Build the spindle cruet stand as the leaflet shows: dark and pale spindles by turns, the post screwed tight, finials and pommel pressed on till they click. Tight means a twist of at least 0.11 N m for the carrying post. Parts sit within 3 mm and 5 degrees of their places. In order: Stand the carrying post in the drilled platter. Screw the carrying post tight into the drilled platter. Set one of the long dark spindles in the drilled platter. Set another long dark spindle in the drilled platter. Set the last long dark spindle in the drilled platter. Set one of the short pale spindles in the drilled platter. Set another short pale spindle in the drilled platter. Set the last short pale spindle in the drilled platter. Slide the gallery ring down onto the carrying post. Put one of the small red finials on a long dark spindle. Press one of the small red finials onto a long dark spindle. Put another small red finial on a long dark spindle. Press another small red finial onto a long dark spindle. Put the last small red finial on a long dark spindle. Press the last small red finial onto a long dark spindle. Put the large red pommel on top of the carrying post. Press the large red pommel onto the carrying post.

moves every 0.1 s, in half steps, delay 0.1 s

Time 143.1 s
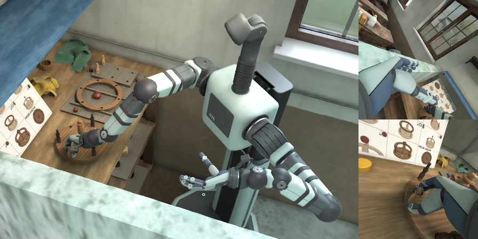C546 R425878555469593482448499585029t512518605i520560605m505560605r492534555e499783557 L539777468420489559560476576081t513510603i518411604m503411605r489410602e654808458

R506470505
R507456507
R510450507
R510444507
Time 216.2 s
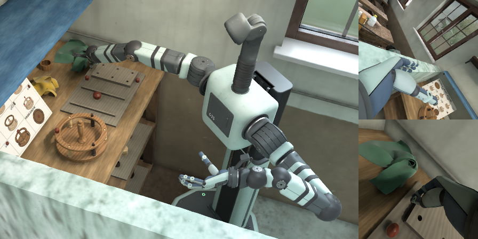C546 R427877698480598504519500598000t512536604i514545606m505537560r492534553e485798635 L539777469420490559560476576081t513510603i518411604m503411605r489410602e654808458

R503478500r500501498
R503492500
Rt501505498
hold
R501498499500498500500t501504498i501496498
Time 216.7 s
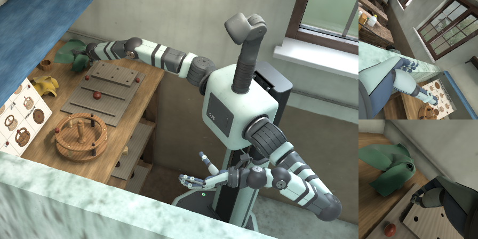C546 R427875699480598504519500598000t512536604i514545606m505537557r491535551e485796635 L539777469420490559560476576081t513510603i518411604m503411605r489410602e654808458

R502494491500488500500t500498500i500501500m500500501r500500501
R502490483500476500500t500488500i499511500m500500503r500499503
R503490479500470500500t500482500i498516500m500500505r500499504
R502490480500466500500t500484500i499515500r500499504
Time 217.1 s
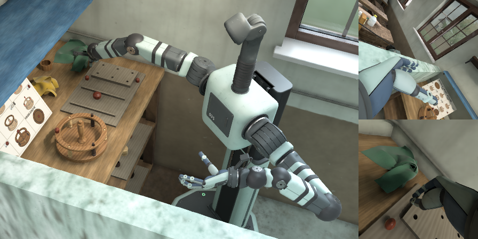C546 R427873695479598501504500600006t512526604i513553606m505537560r492534553e486789637 L539777469420490559560476576081t513510603i518411604m503411605r489410602e654808458

R500492479500466500500i499509500m500500502r500500502
R500494479500466500500
R499494480500464500500t500499500
R501494482500464500500
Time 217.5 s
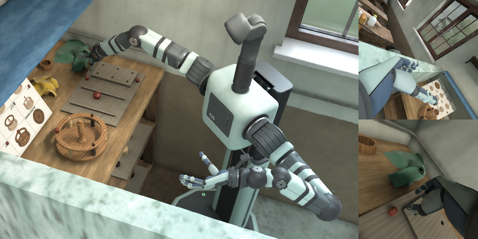C546 R426872691480598496478500598020t512517604i513562606m505537562r492534555e488781639 L539777469420490559560476576081t513510603i518411604m503411605r489410602e654808458

R502496480499464501500i500499499
R500498479499466501500
R499500477499472499500
R498502479499478499500
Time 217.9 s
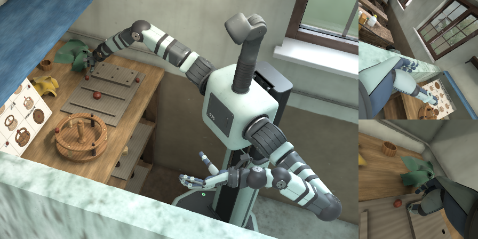C546 R426872686482598491455500589019t512517604i513561605m505537562r492534555e490777641 L539777469420490559560476576081t513510603i518411604m503411605r489410602e654808458

R501502487500486500500
hold
hold
hold
R497516497
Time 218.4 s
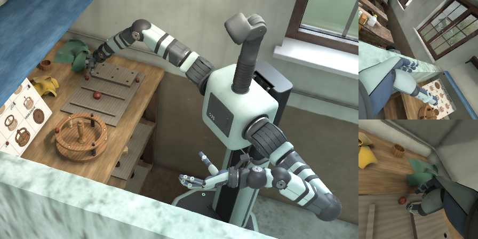C546 R426872684482598490450500586019t512517604i513561605m505537562r492534555e491777641 L539777469420490559560476576081t513510603i518411604m503411605r489410602e654808458

R493534493
R493540493
R491536495
R494528495
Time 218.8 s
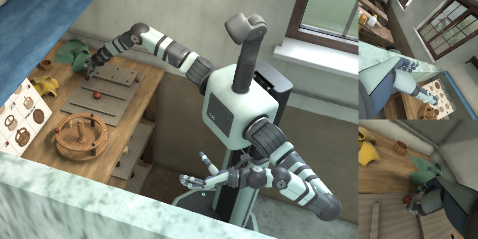C546 R424879683482598490450500587019t512517604i513561605m505537562r492534555e489784641 L539777469420490559560476576081t513510603i518411604m503411605r489410602e654808458

R498518496
R501508499
hold
hold
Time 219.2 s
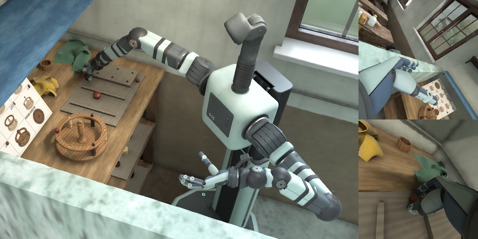C546 R423883683482598490450500587019t512517604i513561605m505537562r492534555e488787640 L539777469420490559560476576081t513510603i518411604m503411605r489410602e654808458

hold
Rt500503500i500498500
Rt500505500i500497500
Ri500497500
Rt500504500i500497500
Rt500504500i500497500
Rt500504500i500497500
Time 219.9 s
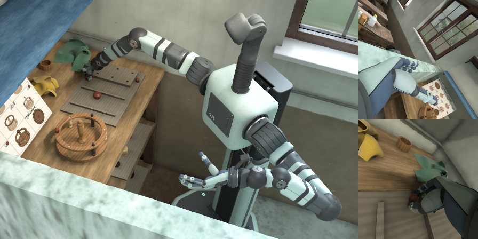C546 R423883683482598490450500587012t513522604i513557605m505537562r492534555e488787640 L539777469420490559560476576081t513510603i518411604m503411605r489410602e654808458

Rt500504500i500497500
Rt500503500i500497500
Rt500499500i500500501
Rt500503499i500497499
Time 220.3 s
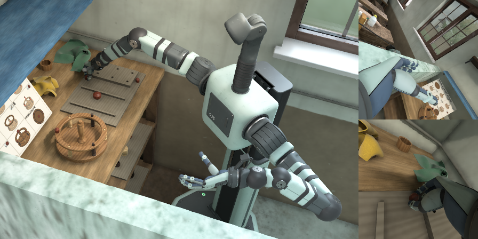C546 R423883683482598490450500587008t513525605i513555605m505537562r492534555e488787640 L539777469420490559560476576081t513510603i518411604m503411605r489410602e654808458

Rt501508498i501492498m500500497r500500498
Rt501511497i501490497
R500494500r500500497
R500486500t501511497i502490497m500500497
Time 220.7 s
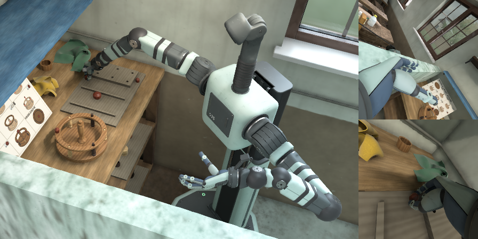C546 R423883683482598490450500587006t513527604i513554605m505537560r492534554e488786640 L539777469420490559560476576081t513510603i518411604m503411605r489410602e654808458

R501478499i502490497r500500498
R504472498m500500497r500500498
R503468500m500500497r500500498
R503466500
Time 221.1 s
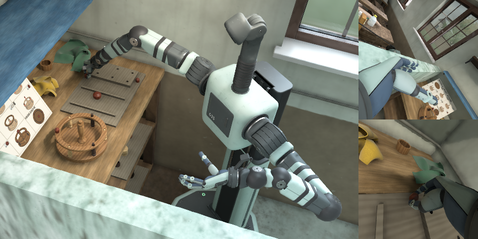C546 R423879682482598490450500587006t513527604i513554605m506537557r492534551e489782640 L539777469420490559560476576081t513510603i518411604m503411605r489410602e654808458

R503474500m500500498r500501498
R501486501
Rm500501498r500501498
hold
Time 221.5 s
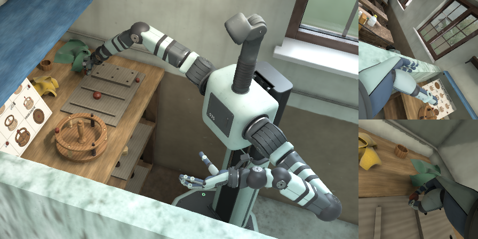C546 R423874683482598490450500587006t513527604i513554605m506537554r491535549e489779640 L539777469420490559560476576081t513510603i518411604m503411605r489410602e654808458

R503498500
R504494490r500501499
R507486474e496478478
R512478457499498501500e499464475
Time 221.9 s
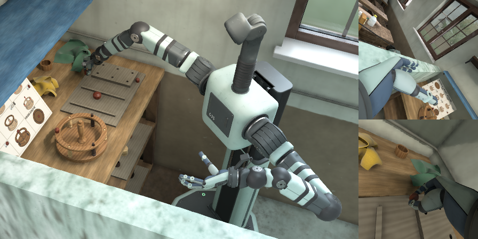C546 R423874680482598490450500587006t513527604i513554605m506538553r491536547e489777638 L539777469420490559560476576081t513510603i518411604m503411605r489410602e654808458

R516474441500490500500
R518472427500484500500
R522472414500480500500
R524472406500478500500
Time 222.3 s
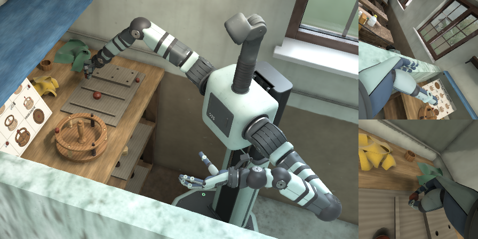C546 R427868665483598488441500581006t513527604i513554605m506538553r491536547e490767632 L539777469420490559560476576081t513510603i518411604m503411605r489410602e654808458

R524474403500476500500
R524476400500476500500
R524478400499476499500
R524478400499476499500
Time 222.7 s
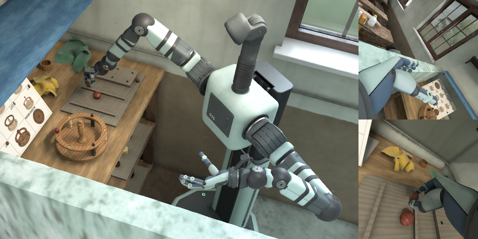C546 R431863643486598485428500569006t513527604i513554605m506538553r491536547e493757623 L539777468420490559560476576081t513510603i518411604m503411605r489410602e654808458

R524478400500476500500
R522478399500476500500
R524478400500476500500
R523478401500476500500
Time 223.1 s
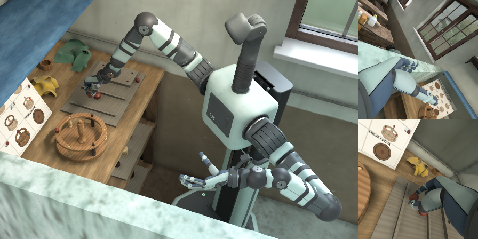C546 R436859621488598483417500555006t513527604i513554605m506538553r491536547e496750614 L539777468420490559560476576081t513510603i518411604m503411605r489410602e654808458

R523476401499476499500
R524476400499476499500
R524478400500476500500
R524480400500476500500
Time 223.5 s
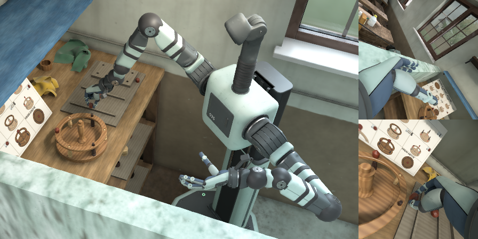C546 R441854600492598482408500540006t513527604i513554605m506538553r491536547e500745604 L539777468420490559560476576081t513510603i518411604m503411605r489410602e654808458

R521482400500476500500
R523486401499478499500
R523492404499478499500
R520504416499482501500
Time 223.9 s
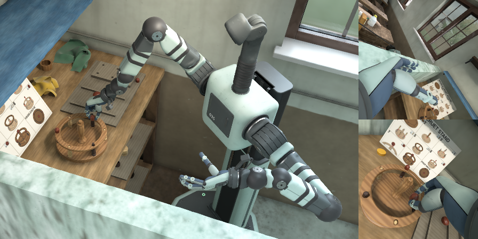C546 R446851578496598480403500524006t513527604i513554605m506538553r491536547e505742593 L539777468420490559560476576081t513510603i518411604m503411605r489410602e654808458

R515516430499490501500
R512524446
R510522460
R507516477500498500500
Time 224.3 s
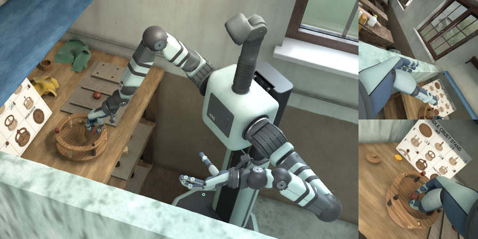C546 R449855565496598480402500519006t513527604i513554605m506538553r491536547e504746583 L539777468420490559560476576081t513510603i518411604m503411605r489410602e654808458

R504506490
hold
hold
hold
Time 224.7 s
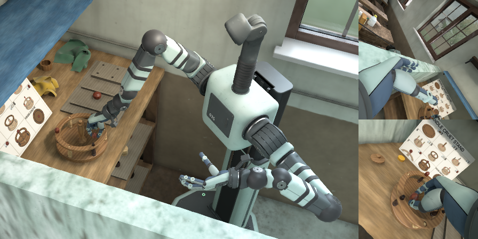C546 R450856563496598480402500518006t513527604i513554605m506538553r491536547e504747582 L539777468420489559560476576081t513510603i518411604m503411605r489410602e654808458

hold
R499500504
R499500507
hold
hold
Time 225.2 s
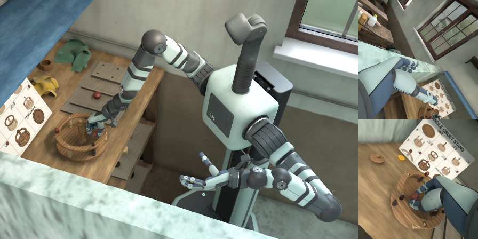C546 R449856564496598480402500518006t513527604i513554605m506538553r491536547e504747583 L539777468420489559560476576081t513510603i518411604m503411605r489410602e654808458

hold
R499510480
R497520462
R497520470
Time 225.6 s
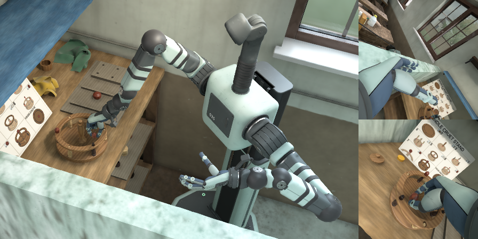C546 R449858561496598480402500518006t513527604i513554605m506538553r491536547e503749579 L539777468420490559560476576081t513510603i518411604m503411605r489410602e654808458

R500514492499500501500
R500508503
R499506507
R497506506
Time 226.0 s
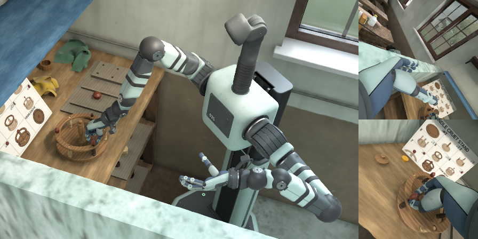C546 R449861558496598479402500518006t513527604i513554605m506538553r491536547e502751578 L539777468420490559560476576081t513510603i518411604m503411605r489410602e654808458

R497506503
R499506501
R501506501
hold
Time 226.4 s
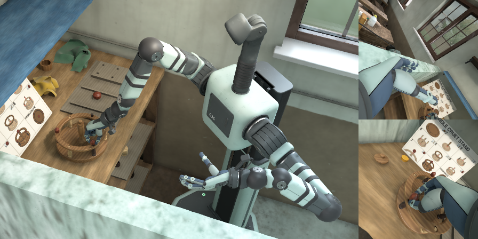C546 R448862559496598479402500518006t513527604i513554605m506538553r491536547e501752577 L539777468420489559560476576081t513510603i518411604m503411605r489410602e654808458

hold
hold
R500506503t502516494i502486495
R500512503t502514495i502487496
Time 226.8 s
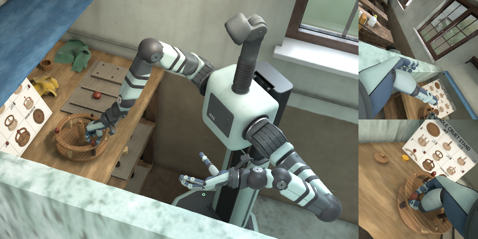C546 R448863559496598479402500518006t513527604i513554605m506538553r491536547e501753577 L539777468420490559560476576081t513510603i518411604m503411605r489410602e654808458

R500510503t500505499i500496499
Rt500499500i500501500
Rt500499500
Rt500499500i500501500
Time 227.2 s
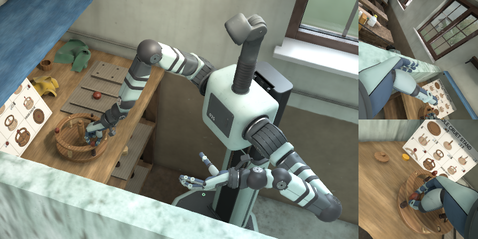C546 R448864559496598479402500518008t513526604i513556605m506538553r491536547e500754577 L539777468420489559560476576081t513510603i518411604m503411605r489410602e654808458

Rt500499500
Rt500497500i500502500
hold
Rm500500501r500500501
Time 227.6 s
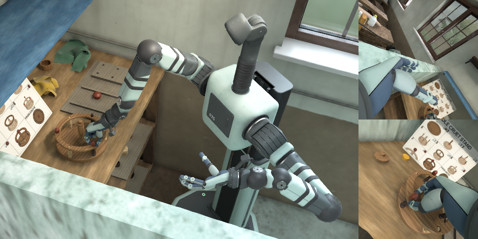C546 R448865559496598479402500518011t513524604i513557605m506538553r491536547e500754577 L539777468420489559560476576081t513510603i518411604m503411605r489410602e654808458

Rt500498500m500499504r500499504
R500496503t500498500m500500505r500498505
R500486503i499500500m500500505r500498506
R497476503t500501500i499499500m500499506r500499505
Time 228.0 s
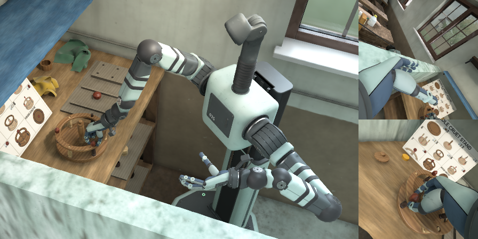C546 R448863559496598479402500518014t513521604i513558605m506538558r492534552e501753577 L539777468420490559560476576081t513510603i518411604m503411605r489410602e654808458

R497472503t500505500i500496500
R500474503
R502484504t500504500i500495500
Rt500503500i500496500
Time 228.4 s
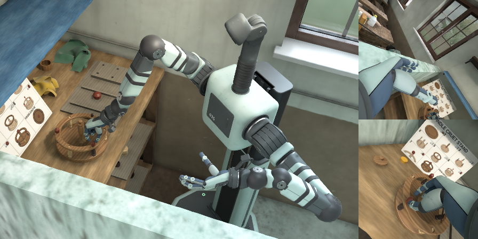C546 R448858559496598479402499518007t513526604i513554605m506536562r492534555e503749579 L539777468420489559560476576081t513510603i518411604m503411605r489410602e654808458

Rt500503500i500496500
Rt500503500i501495500
R500502503t500504500i501495500
Rt500504500i501495500
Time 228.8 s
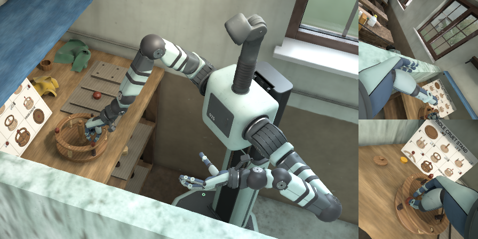C546 R448859559496598479402500518000t513529604i514548605m506536562r492534555e503750579 L539777468420489559560476576081t513510603i518411604m503411605r489410602e654808458

R501506501t499504500i500495500
R501510501t499504500i500495500
R500512503t500502499
R500516503t501506498i501493497m500500499r500500499
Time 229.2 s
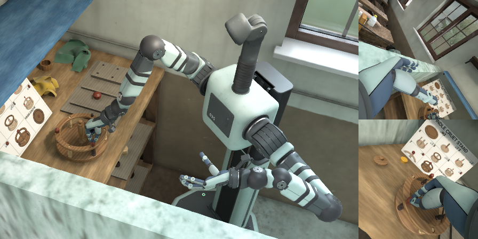C546 R448859559495598479402499518000t513532605i514545606m506536562r492534555e502750578 L540777468420489559560476576081t513510603i518411604m503411605r489410602e654808458

R500520503i501493497m500500498r500500498
R502522504t500508497i501495497
R503524503i500497498m500500498r500500498
R503526503t500508498i501496498m500500498
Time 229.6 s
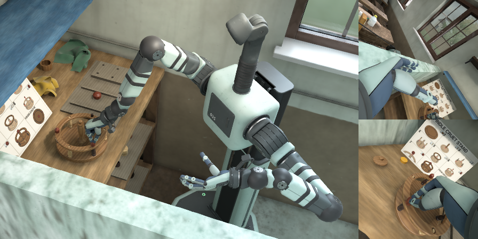C546 R447860559494598479402498518000t513530604i514543605m506536560r492534553e502751578 L540777468420489559560476576081t513510603i518411604m503411605r489410602e654808457

hold
hold
hold
R504508504i500496498r500501499
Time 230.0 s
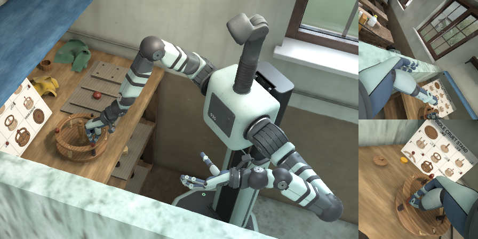C546 R447860559494598479402498518000t513530605i514542605m506536559r492534553e501752578 L540777468420489559560476576081t513510603i518411604m503411605r489410602e654808457

R504494504t500506498i500497498
R501492501t500502500i500499500r500499500
Rt500499500i500502501r500499501
Rt500496500i499507502m500500501r500499502
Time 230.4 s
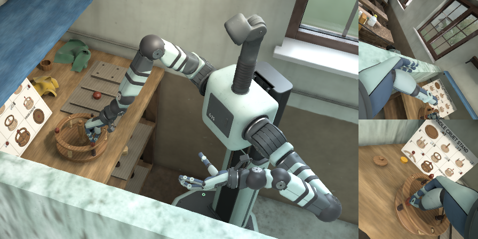C546 R447859559496598479402500518000t513530605i514541605m506536559r492534552e503750579 L539777468420490559560476576081t513510603i518411604m503411605r489410602e654808457

Rt500494500i499509501m500500502r500500502
Rt500492500i499512500m500500503r500500502
R500500503t500490500i499511499
Rt500491500i499510499
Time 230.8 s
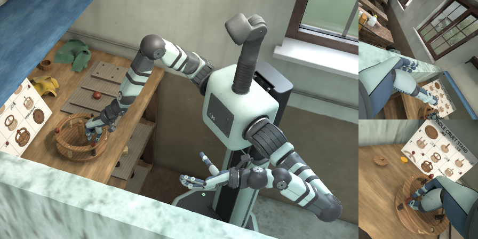C546 R448859559496598479402500518009t513522605i513552606m506536561r492533555e503750579 L539777468420489559560476576081t513510603i518411604m503411605r489410602e654808458

Rt500495500m500500501
hold
Rt500501500
Rt500502500r500500501
Rt500503500
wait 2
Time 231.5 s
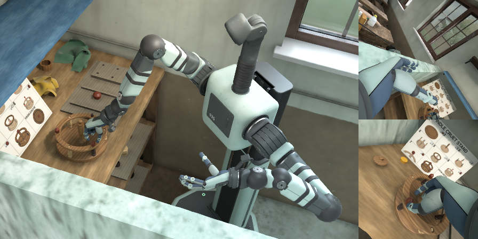C546 R448859559496598479402500518015t513520605i513558606m506536562r492533556e503750579 L539777468420489559560476576081t513510603i518411604m503411605r489410602e654808458

hold
R501500501
R501506501
R500514503
R500518503
R500518503
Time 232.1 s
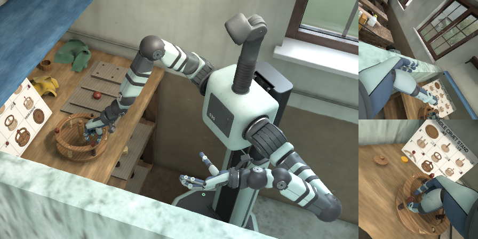C546 R448861559496598480402500518014t513520605i513558606m506536562r492533556e502752578 L539777468420489559560476576081t513510603i518411604m503411605r489410602e654808458

R500518503
R500516503
hold
hold
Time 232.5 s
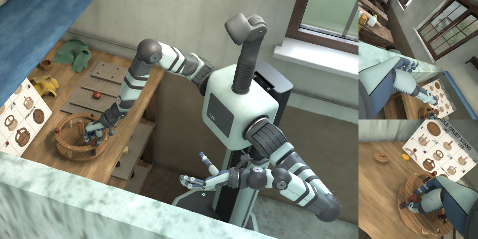C546 R448864559496598479402500518014t513520605i513558606m506536562r492533556e500754577 L539777468420490559560476576081t513510603i518411604m503411605r489410602e654808458

hold
Rt500504500i500495500
Rt500506500i501493500
R501500501i501493500
Rt500505500i501493500
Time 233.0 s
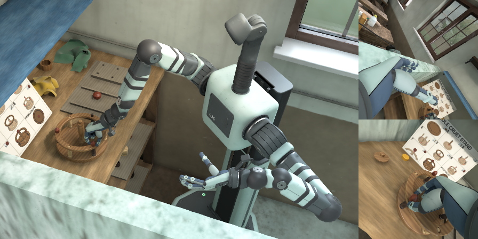C546 R448864559496598479402500518009t513524605i513554606m506536562r492533556e500754577 L539777468420489559560476576081t513510603i518411604m503411605r489410602e654808458

Rt500504499i500495499
Rt500508498i501491497m500500498r500501498
Rt501512496i502488495m500500497r500500497
Rt501513496
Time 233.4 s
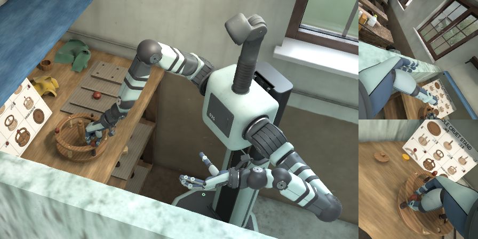C546 R448864559496598479402500518007t513524605i513552606m506536561r491534555e500754577 L539777468420489559560476576081t513510603i518411604m503411605r489410602e654808458

Rm500500497r500500498
Rt501512496m500500497r500500498
Rr500500498
Rm500500497r500500498
